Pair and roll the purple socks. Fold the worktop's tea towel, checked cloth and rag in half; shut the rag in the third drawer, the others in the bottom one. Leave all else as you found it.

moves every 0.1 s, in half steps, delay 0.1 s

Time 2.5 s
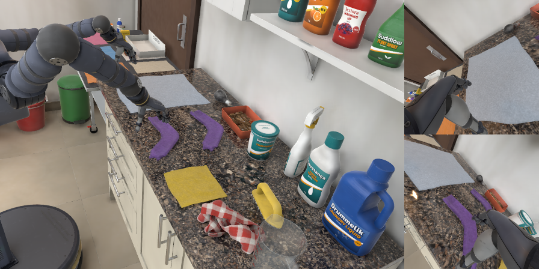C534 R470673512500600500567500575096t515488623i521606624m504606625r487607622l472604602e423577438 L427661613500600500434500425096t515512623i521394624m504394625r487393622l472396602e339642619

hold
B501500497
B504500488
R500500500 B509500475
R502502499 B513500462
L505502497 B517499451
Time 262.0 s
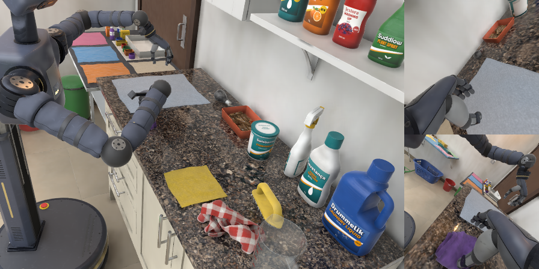C534 R461682547493598516459482590088t515494624i521597626m504597626r488597622l472598606e452659446 L467662634500600500400500494045t515483624i521424625m504423625r487423622l472422609e368629659

R501488496495500497500
R503490495493500496500e506480499
R504490493491500496500e508474502
R507490489491500496500
R508490485489500495500
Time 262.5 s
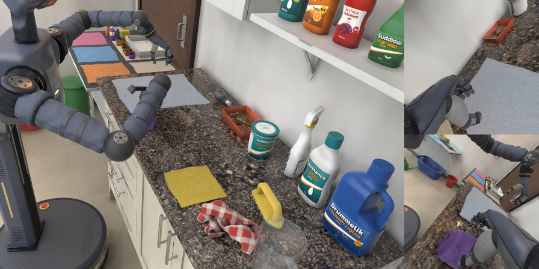C534 R462679545496600509459490591087t515496624i521598626m504597626r488599622l472599605e454654447 L467662634500600500400500495045t515483624i521424625m504423625r487423622l472422609e368629659

R510494484487500495500
R510494486487500495500
R504496491493500496500
R501498496
hold
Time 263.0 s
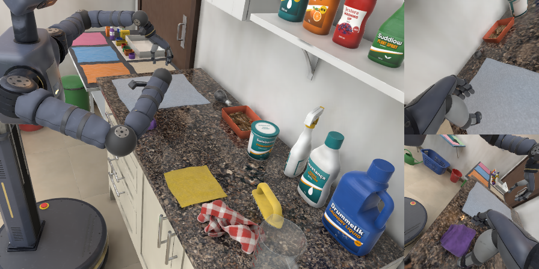C534 R464678542500600500459500591087t515496624i521598626m504597626r488599622l472599605e456649448 L467662634500600500400500494045t515483624i521424625m504423625r487423622l472422609e368629659

hold
R498514500
R496528501
R494534499
R494532499
R494532499
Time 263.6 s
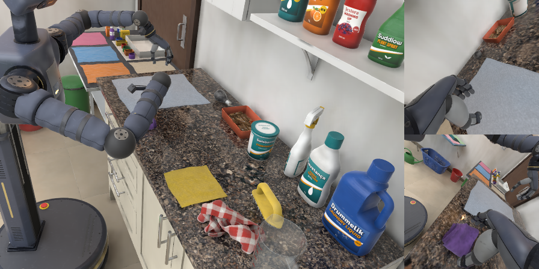C534 R463683542500600500459500591087t515496624i521598626m504597626r488599622l472599605e454653447 L467662634500600500400500494045t515483624i521424625m504423625r487423622l472422609e368629659

R494532499
R495532497
R497530497
R498520500
hold
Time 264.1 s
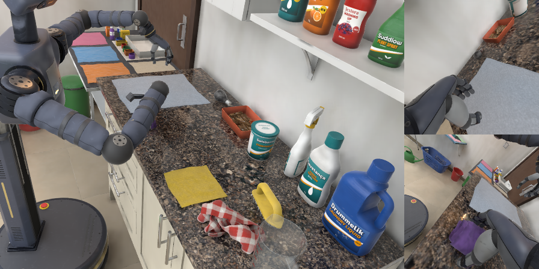C534 R462691541500600500459500591087t515496624i521598626m504597626r488599622l472599605e453656446 L467662634500600500400500494045t515483624i521424625m504423625r487423622l472422609e368629659

hold
hold
Rt500505500i500497500m500496500r500497500
Rt500512500i500489500m500489500r500489500l500494503
Rt500512500m500489500
Rt500511500i500490500m500488500r500489500l500493503
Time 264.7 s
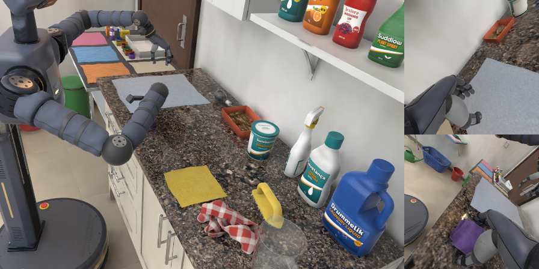C534 R462692541500600500459500591073t515503624i521591626m504591626r488592622l472596607e453657446 L467662634500600500400500494045t515483624i521424625m504423625r487423622l472422609e368629659

Rt500504500i500497500m500495500r500496500l500490502
Rt500504500i500497500m500495500r500496500l500494501
Ri500497500r500496500l500494500
hold
Rt500504500m500498500r500494500l500495500
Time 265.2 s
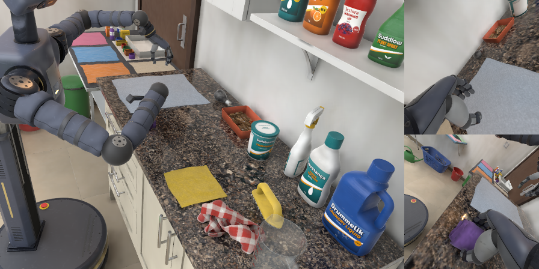C534 R462692541500600500459500591057t515511624i521583626m504582626r488583622l472585609e453657446 L467662634500600500400500494045t515483624i521424625m504423625r487423622l472422609e368629659

Rt501517498i500493499m500494499r500495500l500495500
Rt502526495i500488498m500492498r500495500
Rt501518497i500490499m500493499r500495500l500495500
Rt500507499i500494499m500493499r500493500l500493500
Rt499498501i500497500m500495500r500492499l500492500
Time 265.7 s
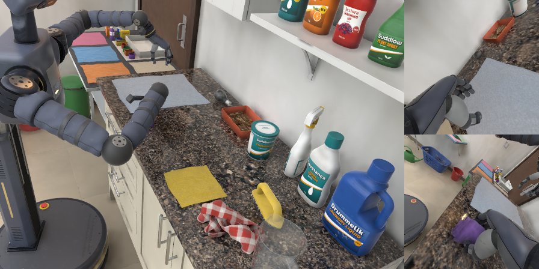C534 R462692541500600500459500591027t516532621i521573624m504575624r488577622l472579609e453657446 L467662634500600500400500494045t515483624i521424625m504423625r487423622l472422609e368629659

Rt499496501i500499500m500496500r500493499l500493500
Rt499496502r500495500l500495500
Rt500496502
Rt500497501i500501501m500499501r500498500
Ri500500501m500499501r500498500l500498500
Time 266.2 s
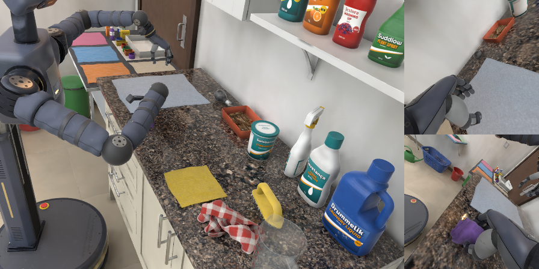C534 R462692541500600500459500591030t515526624i521572625m504569625r488567622l472569609e453657446 L467662634500600500400500494045t515483624i521424625m504423625r487423622l472422609e368629659

Rr500498500
Rm500498500
Rr500498500l500499500
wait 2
R517500496500508500500t500499500
R536500494500516500500
R545500492500520500500
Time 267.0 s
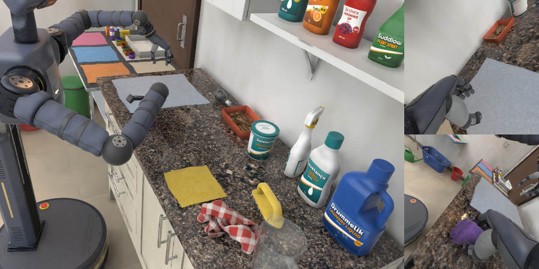C534 R463692541500600500461500592030t515525624i521571625m504568625r488564622l472567609e453657446 L467662634500600500400500494045t515483624i521424625m504423625r487423622l472422609e368629659

R545500492500520500500
R543500492500520500500e502490492
R541500491500520500500
R542500489500520500500
R544500490500520500500
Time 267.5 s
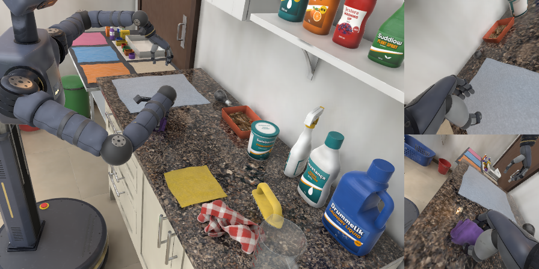C534 R474692539500600500478500598031t515524624i521571625m504568625r488564622l472567609e453655444 L467662634500600500400500494045t515483624i521424625m504423625r487423622l472422609e368630659

R544500488500520498500
R542500487500520498500
R542500487502520500500
R540500489502522500500
R540500487502522499500
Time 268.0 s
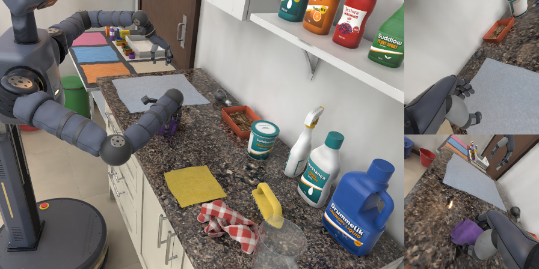C534 R487692536500600501499499600031t515524624i521571625m504567625r488564622l472567609e453654442 L467662634500600500400500494045t515483624i521424625m504423625r487423622l472422609e368629659

R540500487502520499500
R541500485502520499500
R541500485502520500500
R542500485502522499500
R542500485502522499500e499492494
